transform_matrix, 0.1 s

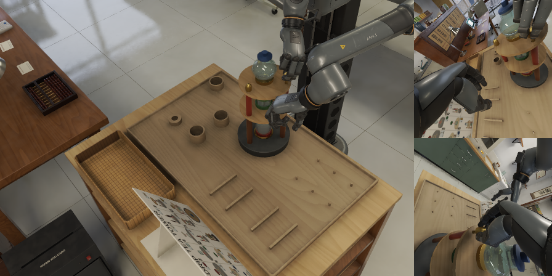R 383 254 331, 29 -10 -95, 49 87 6, 11, tips 17 33 124, 25 62 124, 6 60 124, -14 43 56. L 520 398 318, 0 1 -100, -49 87 0, 34, tips 16 -22 124, 26 -72 124, 6 -72 125, -13 -40 66. Base. Camera 1092 943 1173, -33 -57 -75, -81 58 -9
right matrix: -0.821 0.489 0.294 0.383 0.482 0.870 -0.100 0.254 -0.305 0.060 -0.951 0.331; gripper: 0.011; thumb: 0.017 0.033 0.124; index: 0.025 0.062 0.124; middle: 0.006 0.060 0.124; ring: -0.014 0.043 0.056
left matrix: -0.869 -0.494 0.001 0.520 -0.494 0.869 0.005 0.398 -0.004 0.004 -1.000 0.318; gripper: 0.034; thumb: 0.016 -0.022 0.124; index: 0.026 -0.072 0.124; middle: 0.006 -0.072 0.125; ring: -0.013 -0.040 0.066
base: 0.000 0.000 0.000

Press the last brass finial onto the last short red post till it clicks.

right matrix: -0.821 0.489 0.294 0.383 0.482 0.870 -0.100 0.254 -0.305 0.060 -0.950 0.331; gripper: 0.000; thumb: 0.020 0.048 0.119; index: 0.024 0.053 0.122; middle: 0.006 0.054 0.121; ring: -0.013 0.043 0.056
left matrix: -0.870 -0.494 0.001 0.520 -0.494 0.869 0.005 0.398 -0.004 0.004 -1.000 0.318; thumb: 0.016 -0.021 0.123; middle: 0.006 -0.071 0.125; ring: -0.013 -0.040 0.067
